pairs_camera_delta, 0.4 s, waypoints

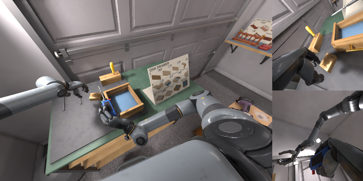R -154 101 483, -53 -67 52, -62 -11 -77, 34, tips 0 21 121, 25 66 123, 6 77 124, -14 68 120. L -385 22 662, -1 62 78, -38 72 -58, 36, tips 17 -20 124, 26 -73 125, 6 -73 125, -15 -73 121. Base. Camera 634, 0 -66 -75

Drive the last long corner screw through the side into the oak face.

R: position x=+68 y=+121 z=-23 rotation rx=+17.5 ry=-3.6 rz=+1.6 grip=-15 thumb thumb_x=+16 thumb_y=+45 thumb_z=-17 index index_x=-2 index_y=-22 index_z=-9 middle middle_x=+1 middle_y=-15 middle_z=-4 ring ring_x=+1 ring_y=-8 ring_z=-3 | L: position x=+65 y=-34 z=+5 rotation rx=-0.6 ry=-10.6 rz=-15.1 grip=-1 thumb thumb_x=+0 thumb_y=+0 thumb_z=+0 index index_x=+0 index_y=+0 index_z=+0 middle middle_x=+0 middle_y=-1 middle_z=+0 ring ring_x=+0 ring_y=+0 ring_z=+0 | base forward=+0 left=+0 turn_left=+0.0
